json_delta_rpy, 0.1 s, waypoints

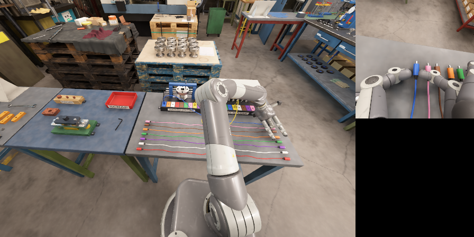R 596 -380 10, -9 -65 -75, -98 -7 18, 15, tips 0 -20 158, 30 125 157, 0 18 160, -30 122 159. Base. Camera 16 167 677, 63 9 -77, 14 -99 0

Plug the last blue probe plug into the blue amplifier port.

{"arm": {"position": {"x": 2.0, "y": 0.4, "z": -2.4}, "rotation": {"roll": 0.2, "pitch": -0.6, "yaw": 0.1}, "grip": 0.11, "thumb": {"thumb_x": 0.0, "thumb_y": -0.8, "thumb_z": 0.7}, "index": {"index_x": 0.0, "index_y": -0.4, "index_z": 0.4}, "middle": {"middle_x": 0.0, "middle_y": 0.1, "middle_z": -0.1}, "ring": {"ring_x": 0.0, "ring_y": 2.8, "ring_z": -2.8}}, "base": {"forward": 0.2, "left": 0.0, "turn_left": 0.0}}
